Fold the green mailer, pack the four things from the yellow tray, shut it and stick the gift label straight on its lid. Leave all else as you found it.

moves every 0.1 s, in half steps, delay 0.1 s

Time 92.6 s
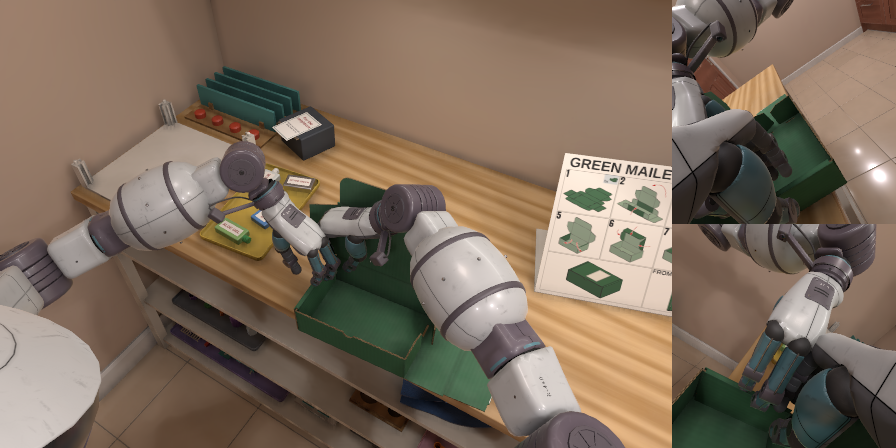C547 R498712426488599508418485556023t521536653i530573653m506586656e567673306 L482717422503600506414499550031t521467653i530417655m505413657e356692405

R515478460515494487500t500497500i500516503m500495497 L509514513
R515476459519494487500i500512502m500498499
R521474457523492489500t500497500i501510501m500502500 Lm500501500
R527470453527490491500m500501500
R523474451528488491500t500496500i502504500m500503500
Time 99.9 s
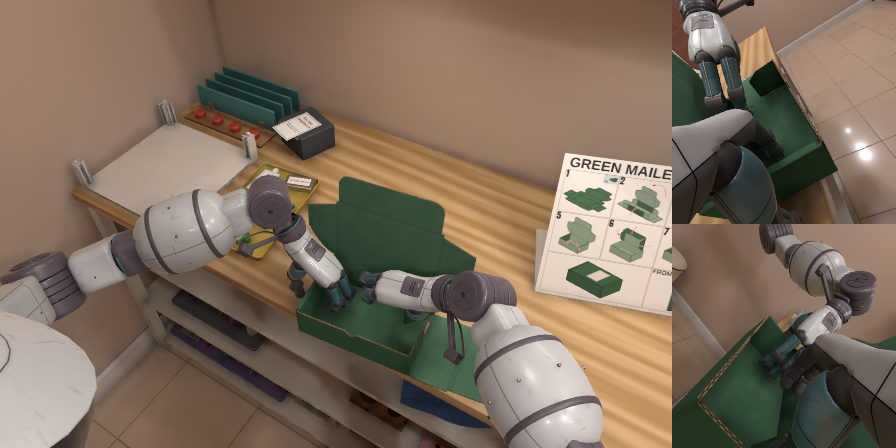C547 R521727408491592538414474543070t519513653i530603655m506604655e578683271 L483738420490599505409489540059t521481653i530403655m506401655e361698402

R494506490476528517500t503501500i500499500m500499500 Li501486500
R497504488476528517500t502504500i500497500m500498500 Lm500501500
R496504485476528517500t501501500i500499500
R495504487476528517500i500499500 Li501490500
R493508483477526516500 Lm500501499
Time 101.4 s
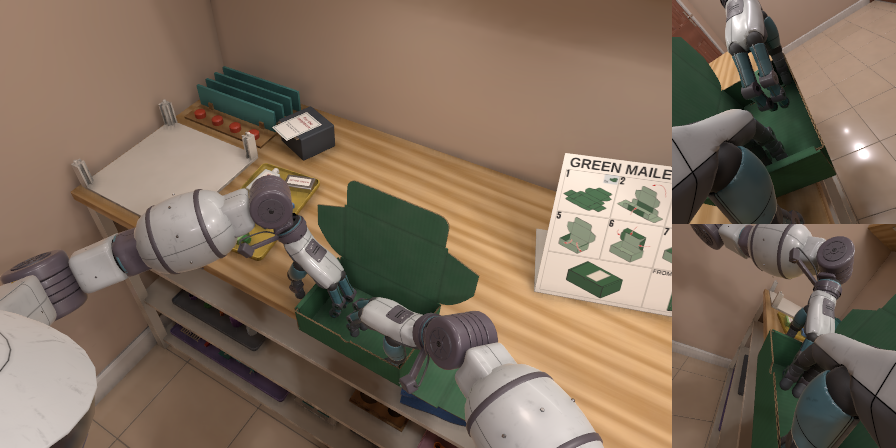C547 R511730389481597515439476575065t520516653i530601655m506602655e582678258 L484738420490599504410489541061t521481653i531398655m505403654e361698402

Rt503497500 Li497501500
hold
R503500504500504500500 Li497502500
R514482513500514500500t503497500 Li498503501
R522458524500522500500t503497500 Li498504501
R521424526500518500500e513464506
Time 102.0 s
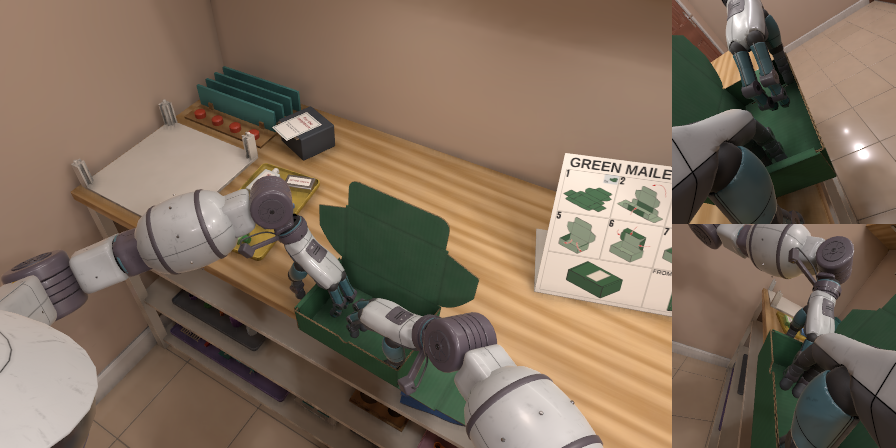C547 R512728390482597516443476579067t523514653i530601655m506602655e583676257 L484738419490599504410489541060t521481653i530399655m505403654e361698402

R515408516t499499500i500501500m500501500e514456507 Li498504500
R518414500505498494500t498500500 Li499504500
R528440482510492489500t498499500i500502500m500502500 L496520505i499505500
R542472463513486482500i500503500m500502500 L496522505
R555496451517482475500i500502500 Li499506499
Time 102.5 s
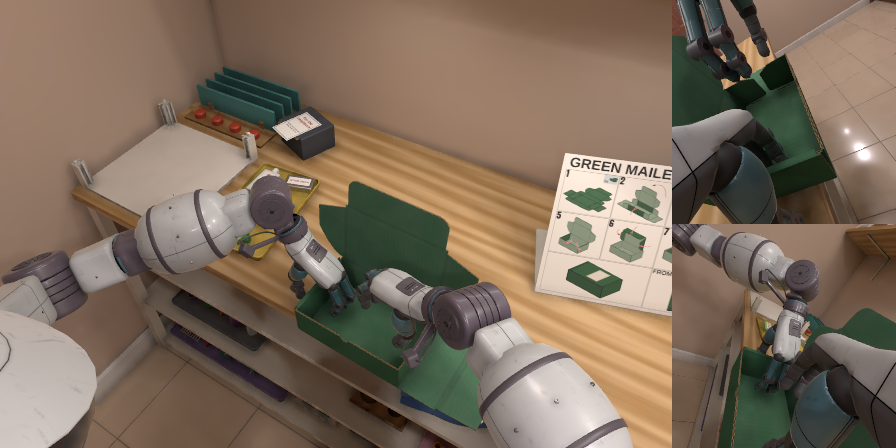C547 R519709388489597522442475578070t522513653i530603655m506603655e586667253 L484738419490599504409489541059t521481653i529401655m505403654e361698402

R558510444520480472500t500497500i500503500m500503500 L496524505
R561512443520482472500t500498500i500501500m500501500
R561512443519482474500t500496500i500504500m500504500e503468415 Li500506500
R560512444517482473500t500499500i500501500m500501500e500468416
R562510445518480471500t500496500i500504500m500504500 Li500506501
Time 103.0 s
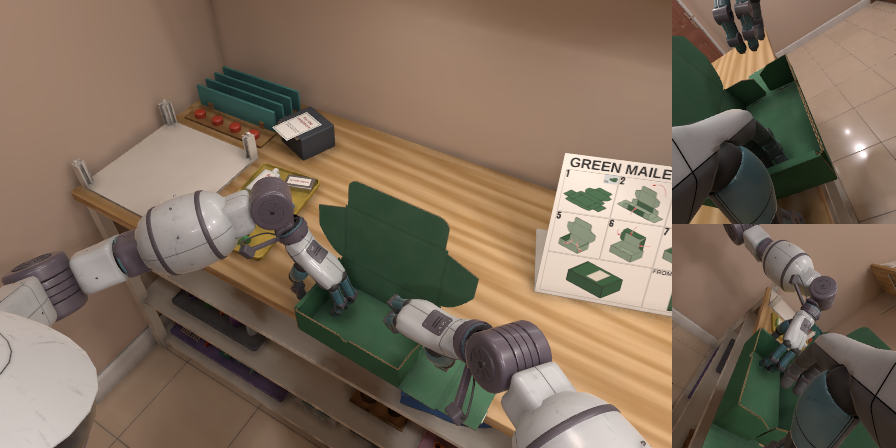C547 R534710375506592538426479564077t521509653i530607655m506607655e587661231 L484738419490599504409490541059t521481653i529402654m505403654e361699402

R560512444518480471500t500498500i500501500m500501500
R561514443519482474500t500495500i500504500m500504500
R556512447518484476500t500495500i500505500m500505500 Li499507500
R538508467510488483500i500504500
R514504489
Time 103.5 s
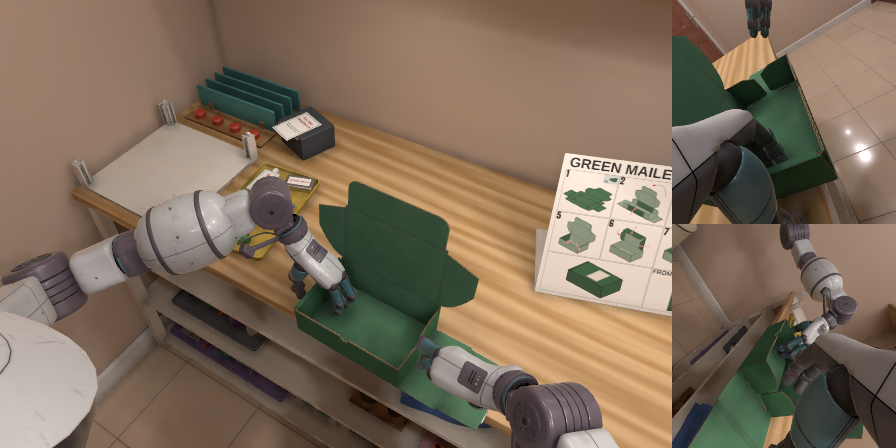C547 R549712361520581555413488548088t521504653i530612655m506612655e584654211 L484738419490599504409490541058t521481653i529402655m505403654e361699402

Li500507500
hold
hold
R501502503500500500500
R505516489503498493500
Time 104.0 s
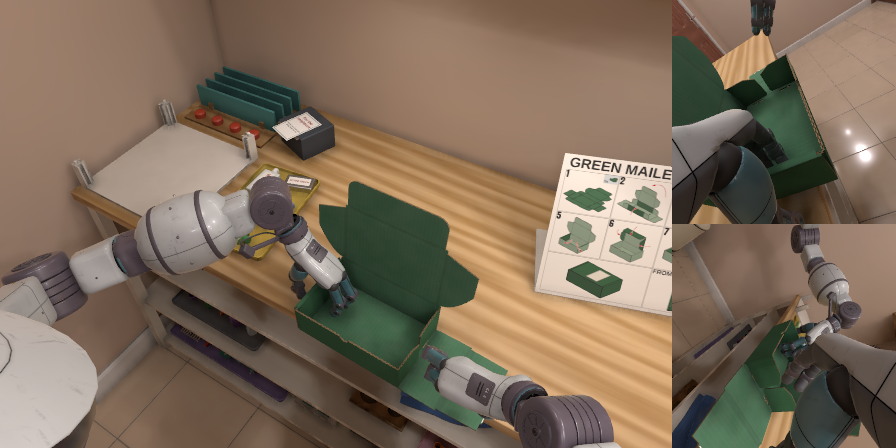C547 R550712361520581555413489547090t521503653i530613655m506613655e584654211 L484738419490599504409490541058t521481653i530402655m505403654e361699402

R510542465508496479500
R514564442511494468500 Li500508499
R517570433512492461500
R518570435512492461500
R516570439511490463500
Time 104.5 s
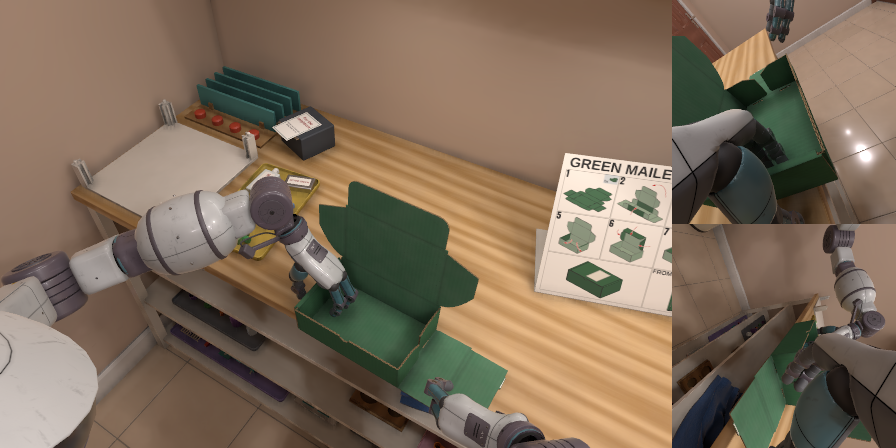C547 R554726347537568564410509543090t521503653i530613655m506613655e580650199 L485738419490599504409490541058t521481653i530403654m505403654e361699402

R512566457512492466500t500501500
R503562479511492468500t500507501i500496501m500498500
R499558497510494469500t500501500i500499500m500499500
R500558509508494469500t500503500i500496500m500496500
R500560513510494469500m500496500 Li499501501m501499501
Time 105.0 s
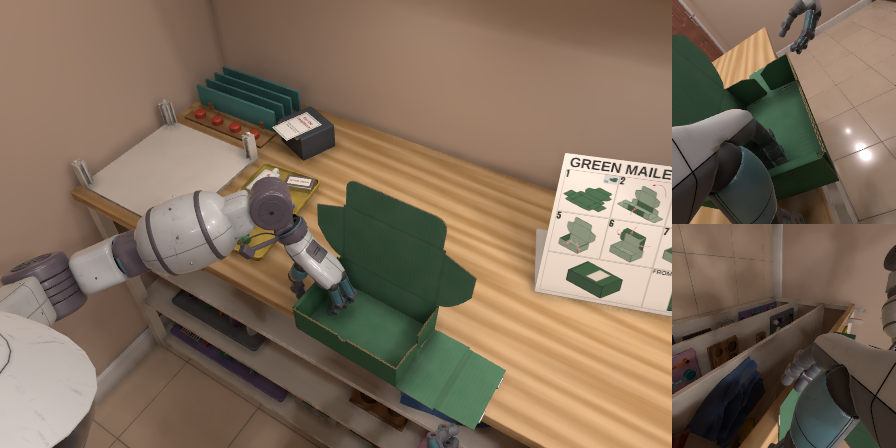C547 R556740342548550572412529539085t522506654i530611655m506612655e578655196 L484739420490599504409489541055t521481653i530408654m505404654e361699402

R512544526507496477500t500504500i500498500m500498500 Li499499501
R527524542503498488500t500499500i500501500 Li500497501
R533488547t500501500i500499500m500499500 Li500495501m500498501
R524460534t500509500i500494500m500496500 L496520503i500494501m500498501
R510430520t501517499i500489499m500494499 Li500492501m500497501
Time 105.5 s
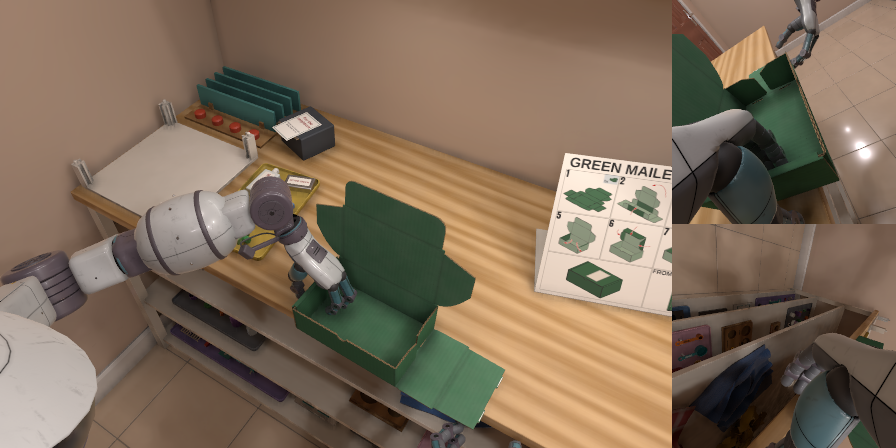C547 R561744350552540575416538538080t522508654i530608655m506609655e579661201 L484739420489599505409488541054t521481653i530410654m506404654e361698402

R498416513498502504500t500498500i500501500m500501500 Li500491501
R492410516497504512500 Li500490501
R482414524492504521500 Li500489502m500498502
R473424534491506529500m499501500 Li500488502
R467436537488508534500 Li500488501
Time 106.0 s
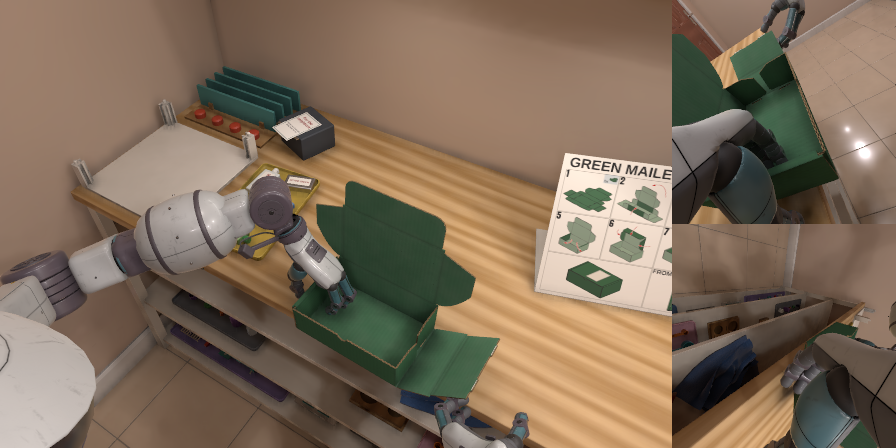C547 R558723354550548573413532538079t522509654i530607655m506609655e581653203 L484738420489599505409488541056t521481653i530408654m506402654e361698402

R464454538488508539500 Li500487501
R467468537487508540500m499500500 Li499486500m499499501
R470478535487508540500 Li499485500
R470482535486508538500 Li500485500
R471488533486508538500 Li500486501
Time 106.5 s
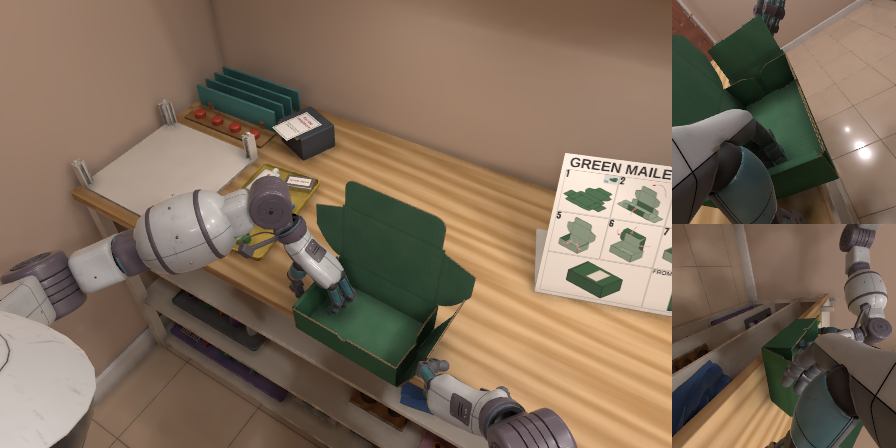C547 R549714361535569563410507542079t522508654i530608655m505609655e584655212 L484738420490599505409488541057t521481653i529405654m506402655e361698402

R472496531488508539500
R475500528488508539500e506510534 Li500486501
R476502526486508538500 Li501486501m500500501
R476502526487508536500m500499500
R476506526486508538500 Li501487500
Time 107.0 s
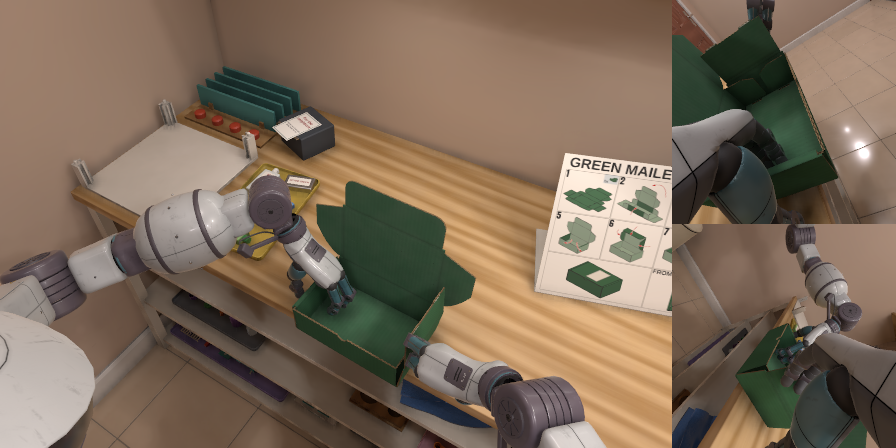C547 R540713367513584552415483549079t522508654i530608655m505608655e586659221 L483738420490599505409489541058t521481653i530403655m506402655e361698402

R478506527488508539500
R480508528489508537500t500499500m501500500 Lm499500500
R480512528487508536500t500500499
R482514529487508536500m500501500
R485512522492506527500
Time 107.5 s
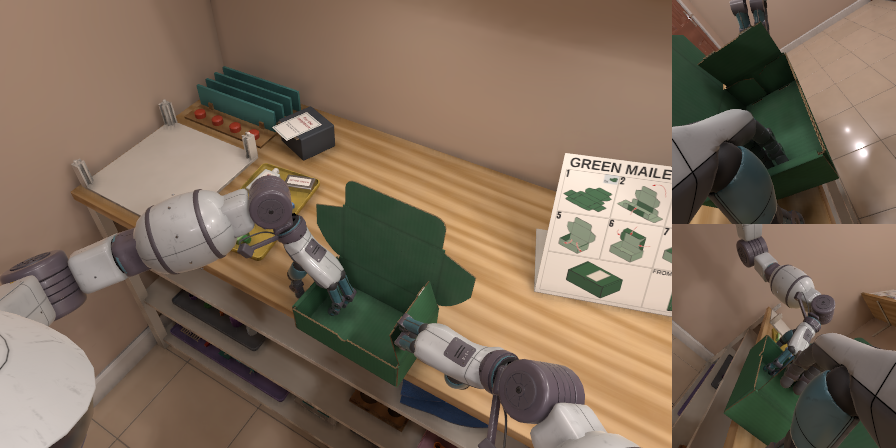C547 R533714373487590543427462558077t522508653i530604655m506607655e585666229 L484738420490599505409489541058t521481653i530402654m506403655e361698402

R494508513496504513500i500505500
hold
Ri500506500
Rt500500501i500507499 Li500489501
R495508511496502509500i500507499
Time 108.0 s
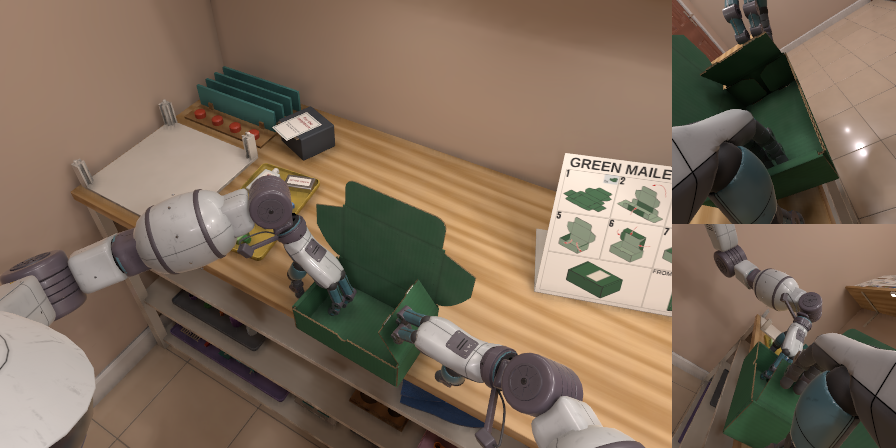C547 R532715375480589540433457560078t522508653i530605655m506608655e585668230 L484738420490599505409489541059t521481653i530402654m505403655e361698402

R486512520491504523500t500502500i500504499m500499500
R484518524491502524500t500501500i500499500
R488518521494498513500t500508500i500494501m500497500 Lm501500499
R490520517496496503500t500516499i500488500m500494499e501508525
R490518515497494496500t501524498i500483499m500491499 Li500490500e501498503
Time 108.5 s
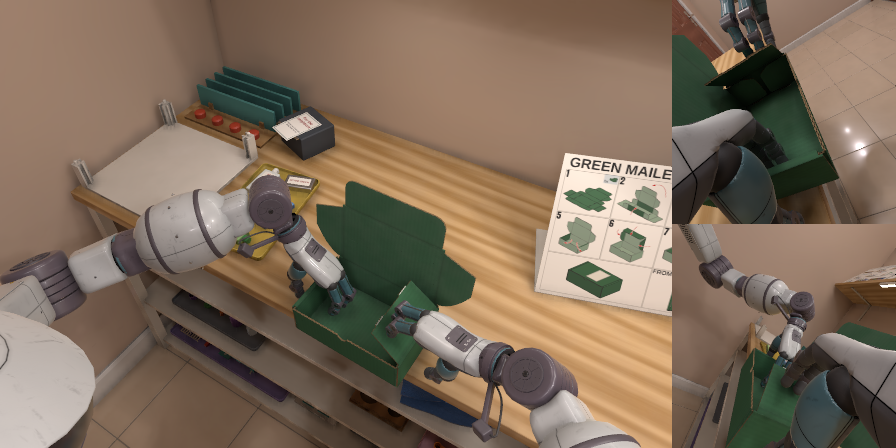C547 R528717378468588536439452563071t522513653i530605655m506606655e584673235 L484738420490599504409489541059t521481653i530402655m506403654e361698402

R490520515495492496500t501522497i500483498m500490499
R492518516496492494500t499494501i500500501m500500501
R493520514491492491500i500505501m500500501 Li501491501
R493518514485490484500t499490502i500504501m500497501
R495516515481490480500t500498500i500501500m500495500
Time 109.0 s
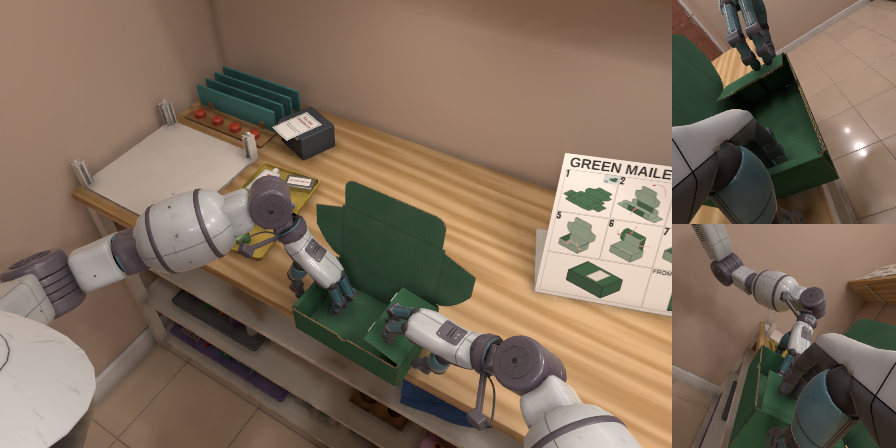C547 R526721381470591530432458560055t521522653i530595655m506599655e584673244 L484738420490599504409489541058t521481653i530402654m506402654e361698403

R493516514481490480500t500502500m500499500
R496516513478490476500i500498500m500498500
R497518512475492473500t500503500m500499500 Li500491501
R499518511474494470500t501510498i500494499m500497499
R499520511473498467500t501506499i500497500m500499500e501466567
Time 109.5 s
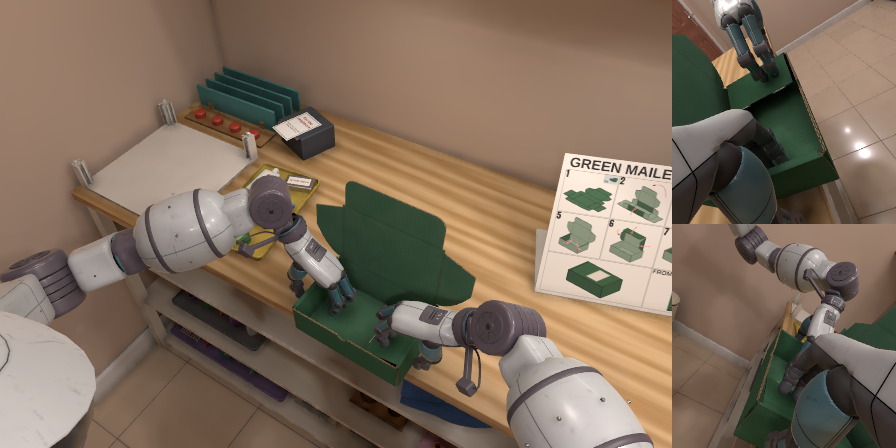C547 R525725383488599511421484560049t521524653i530593655m506594654e585667259 L484738420490599504409489541058t521481653i530402655m506402654e361698403

R499522511473502467500e499464572
R500522513473506467500t499496501i500502500m500501501
R502522510479506474500t500499501i500499500m500500501
R504518506486504482500t500503500i500496500m500498500
R506518501 Li500492501
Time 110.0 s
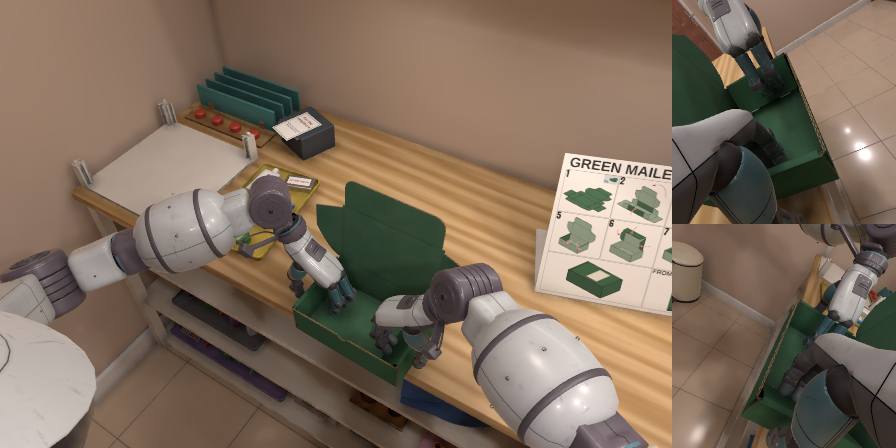C547 R525730384514598489423518562043t522529653i530590654m506594655e584661274 L484738420490599504409489541059t521481653i530402655m506402654e361698403

R507518499500500500500t500505499i500496499m500497499
R508516497502500505500i500497500m500497500
R509514495505500507500t500503500m500498500
R508512497507500508500i500498500
R508512497507500508500t500502500i500497500m500498500
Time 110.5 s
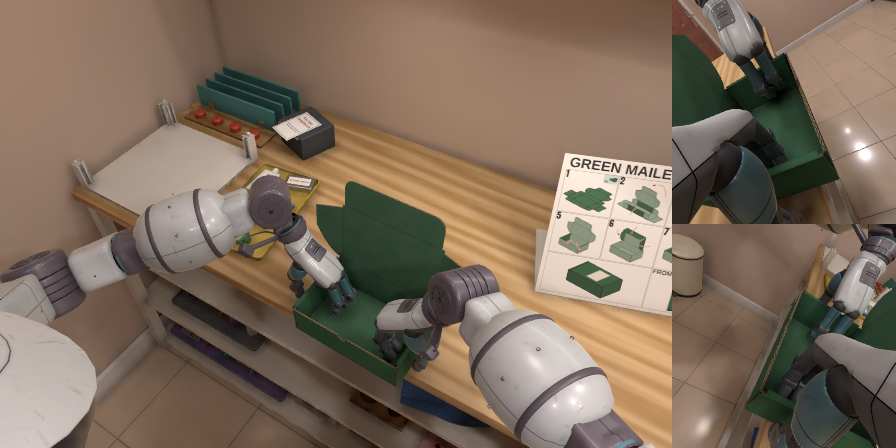C547 R527733383511599492423514562034t522534653i530586654m506590654e585663270 L484738420490599504409489541058t521481653i530403655m506402654e361698403

R508510497505500507500
R509510495504500506500t500502500i500497500m500498500
R509512495502500505500
R510512494503500504500i500496499
R512512494503500504500 Li500493500
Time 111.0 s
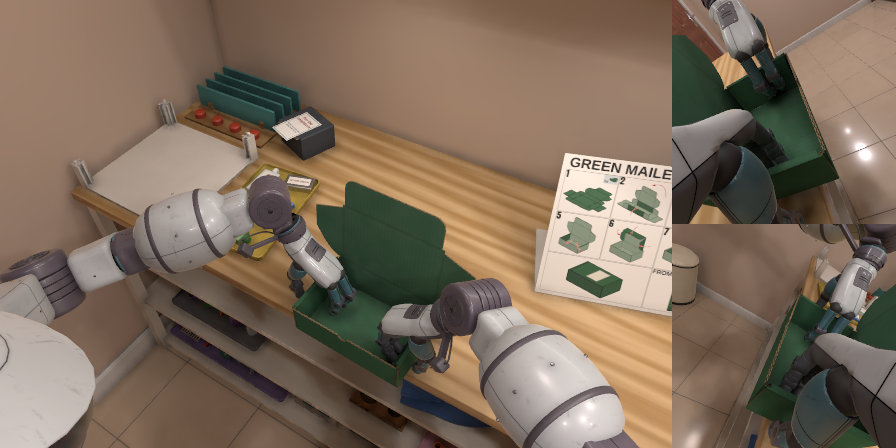C547 R527733383506600496423507563032t522536653i530587655m506590654e585665266 L484738420490599504409489541059t521481653i530402655m506402654e361698403

R512512493
R512512494499500502500
hold
Rt500501499i500494499m500497499 Li500495501
Rt500502499i500493499
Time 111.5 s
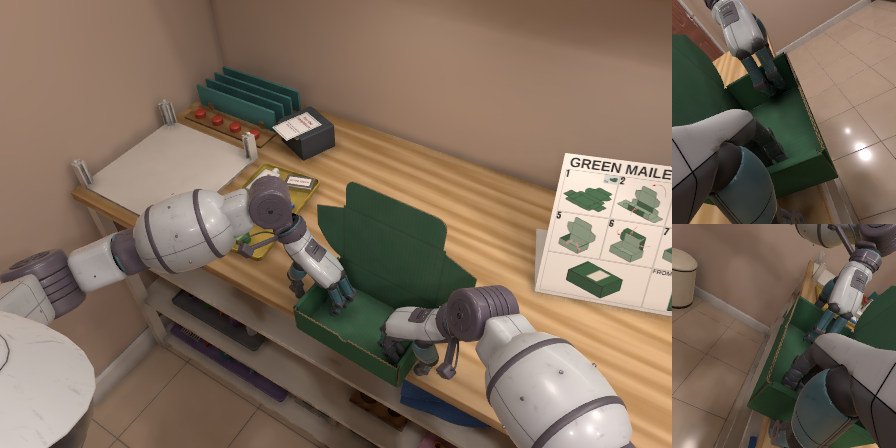C547 R528734382504600497423505563031t522537652i530588654m506590654e585665264 L484738420490599504409489541059t521481653i530401655m506402654e361698403

Rt500503499m500496499 Li500496501
Rt500503499i500492499
Rt500503500
Rt500503499i500492498m500496499 Li500497500
Rt500503499i500491498m500496499
Rt500503499 Li500498501
Rt500503499i500491498m500496499 Li500499501
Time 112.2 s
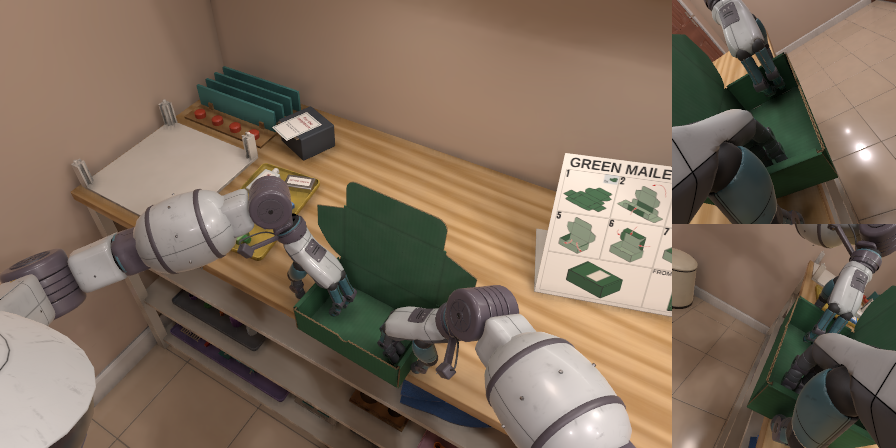C547 R528734382504600497423505563024t523544650i530586654m506589654e585665265 L484738420490599504409489541059t521481653i530401655m506402654e361698403

Rt500503499i500490498m500495499
Rt500503499 Li500499501
Rt500504499i500489498
Li500500501
Rt500505499i500488498m500495499
Rm500494499
Rt500506498i500487497 Li500501500
Rt501507498i499486497
Rt501508497m501493498
Ri500485496
Rt501509497
Rt501510497i500484496
Rt501511496m500492498 Li499502500
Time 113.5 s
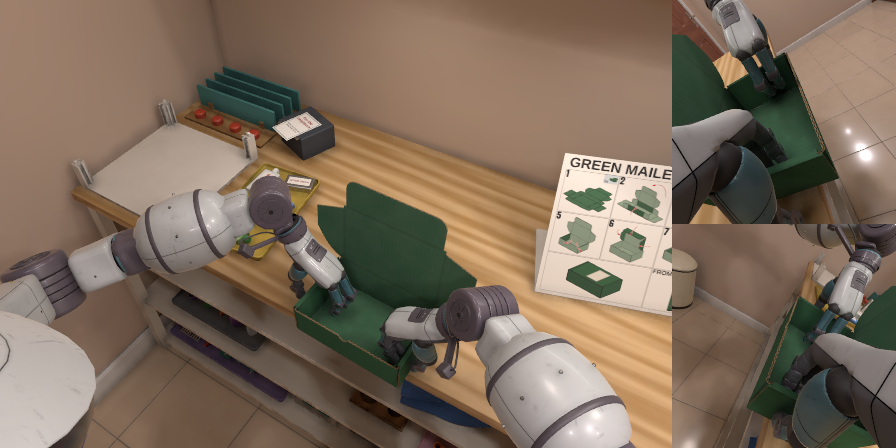C547 R528734383504600497423504563020t523546650i530585654m506588654e585665265 L484738420490599504409489541059t521481653i530402655m506402654e361698403

Rt501512496i499483496
hold
Rt501513495i500482495 Li500502501
hold
hold
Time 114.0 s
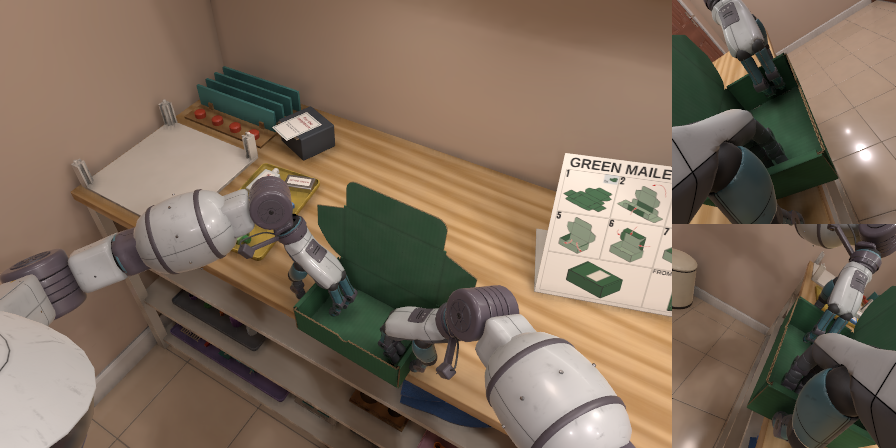C547 R528734383504600498422504563020t523546650i530585654m506588654e585665264 L484738420490599504409489541059t521481653i530402655m506402654e361698403

Li500502500
Li500503500
hold
hold
hold
hold
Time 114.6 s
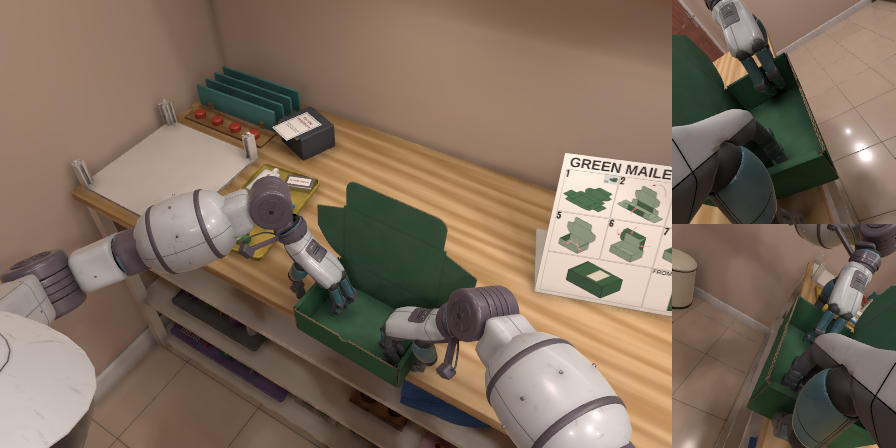C547 R528734383504600498423504563019t523546650i530585654m506587654e585665264 L484738420490599504409489541059t521481653i530402654m506402654e361698403

hold
hold
Li500503501
Ri499484496
hold
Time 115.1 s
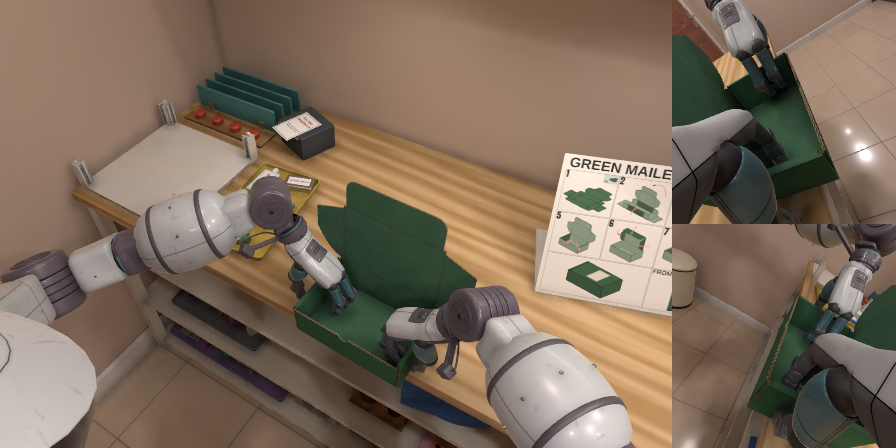C547 R528734382504600497423505563017t523547649i530583654m506586653e585665264 L484738420490599504409489541058t521481653i530402655m506402654e361698403

Li500503500
R505508498t502511496
hold
hold
R505514498
R505520498
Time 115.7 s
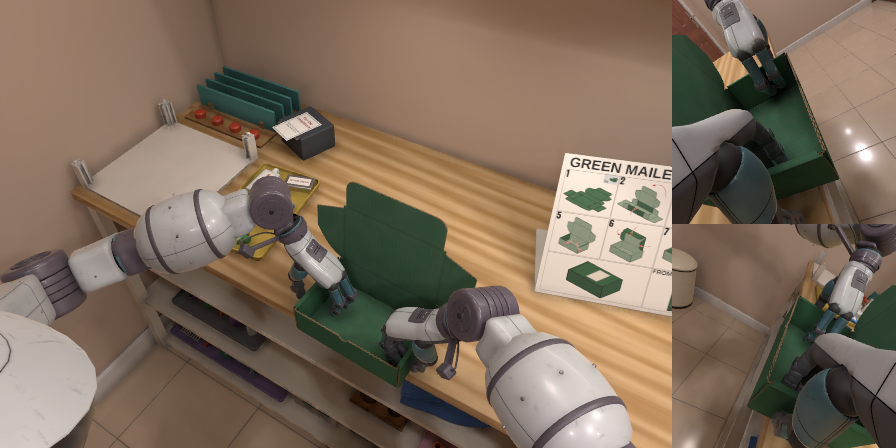C547 R528734382504600497423505563016t523547649i529583654m506585653e585665264 L484738420490599504409489541058t521481653i530403655m506402654e361698403

R505524498 Li500504500
R506528496500500500500t501512496
R508528497502500505500
R509526495506500512500i500486496e500512476
R512524494508500515500
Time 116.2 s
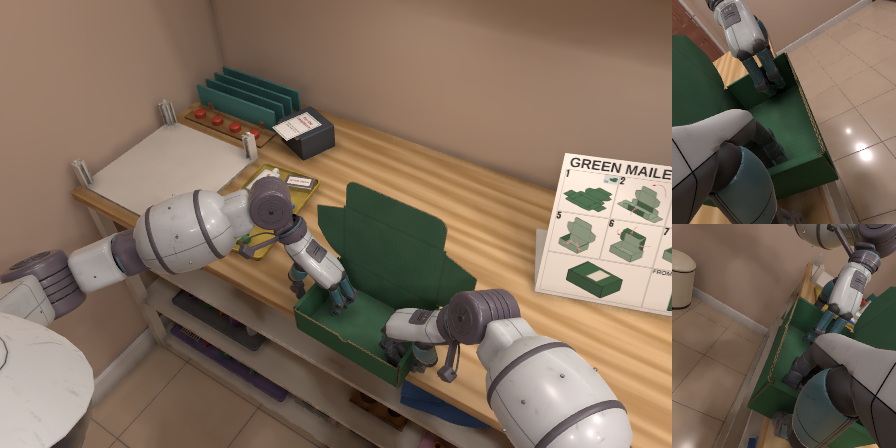C547 R528734382501600500423501563016t523547649i529582653m506585653e585667262 L484738420490599504409489540058t521481653i530403655m506402654e361698403

R512522494510500516500
R510522494510500516500
R509520495510500516500
R508518497506500512500
hold
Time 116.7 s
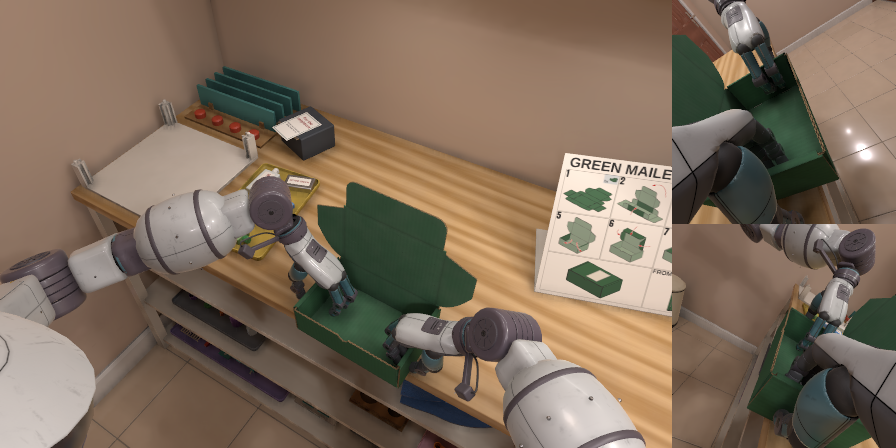C547 R529735382486599510424483562014t523549649i530583653m506585653e585671255 L484738420490599504409489540058t521481653i530403654m506402654e361698402

hold
hold
hold
R499510502497498496500
R495504506495496491500
R490500511495494491500t501513496i500482495m500491498
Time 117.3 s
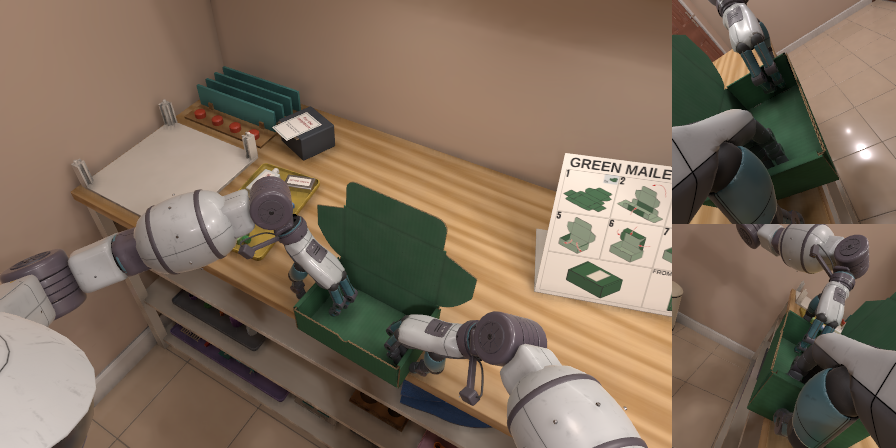C547 R528735382487599509423484562014t523549649i530582653m506585653e585670256 L484738420490599504409489540058t521481653i530403654m506402654e361698403

R489496513494494490500
R488500512491496487500t501516494
R488504512487498481500t501517493i499486496 Li500501501
R491506509484500477500t501516494i499488497m500497500e499472548 Li500498501m500500501
R492510507483500476500t500511496i500491498m500499500e497472552 Li500497501
